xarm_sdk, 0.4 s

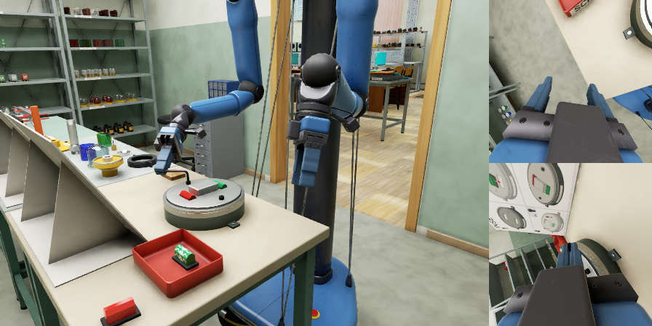R 490 -111 96, 72 48 -50, -40 -29 -87, 5. L 420 306 149, 37 10 -92, -65 -69 -33, 70. Base. Camera 961 671 399, -68 -66 -31, -69 72 -2
right.set_servo_cartesian([489.6, -111.3, 96.4, -119.9, -1.0, -55.8])
right.set_gripper_position(44)
left.set_servo_cartesian([420.2, 306.0, 149.0, -160.3, -11.1, -47.1])
left.set_gripper_position(629)
base.move(0.0, 0.0, 0.0)

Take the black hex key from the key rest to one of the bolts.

right.set_servo_cartesian([493.9, -108.8, 95.1, -121.0, 0.0, -51.2])
right.set_gripper_position(198)
left.set_servo_cartesian([420.3, 305.5, 149.1, -160.3, -11.1, -47.1])
base.move(0.0, -0.1, 0.0)
